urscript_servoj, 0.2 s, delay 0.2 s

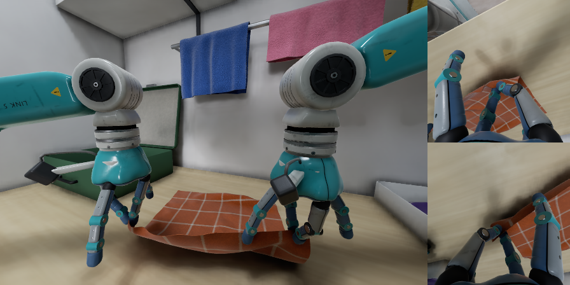R joints 99 40 -94 112 -87 69 -101, 391 -82 887, 5 0 -100, 98 19 5, 0, tips 0 -1 123, 75 0 122, 0 6 127, -76 0 122. L joints 62 52 -55 121 -103 98 172, 393 192 888, 5 -1 -100, -9 100 -1, 0, tips 0 3 123, 76 0 121, 0 -3 127, -75 0 122. Torso joints 402. Base. Head 8 8. Camera 169 13 1054, 98 14 -14, 14 -99 0
servoj([1.7345, 0.6963, -1.6463, 1.9529, -1.5230, 1.2022, -1.7582]) # right
rq_move(255) # right
set_thumb([0.000, -0.001, 0.123]) # right
set_index([0.075, 0.000, 0.122]) # right
set_middle([0.000, 0.006, 0.127]) # right
set_ring([-0.076, 0.000, 0.122]) # right
servoj([1.0773, 0.9136, -0.9527, 2.1163, -1.7926, 1.7131, 3.0024]) # left
rq_move(255) # left
set_thumb([0.000, 0.003, 0.123]) # left
set_index([0.076, 0.000, 0.121]) # left
set_middle([0.000, -0.003, 0.127]) # left
set_ring([-0.075, 0.000, 0.122]) # left
set_torso([0.402])
set_base([0.000, 0.000, 0.0000])
set_head([0.1405, 0.1404])

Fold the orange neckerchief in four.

servoj([1.6745, 0.6601, -1.6934, 2.0225, -1.5993, 1.1537, -1.6974]) # right
set_thumb([0.000, 0.028, 0.099]) # right
set_index([0.076, 0.000, 0.122]) # right
set_middle([0.000, -0.039, 0.084]) # right
set_ring([-0.075, 0.000, 0.122]) # right
servoj([0.9967, 0.9062, -1.0120, 2.1866, -1.8418, 1.6846, 2.9816]) # left
set_thumb([0.000, -0.025, 0.099]) # left
set_index([0.075, 0.000, 0.122]) # left
set_middle([0.000, 0.043, 0.083]) # left
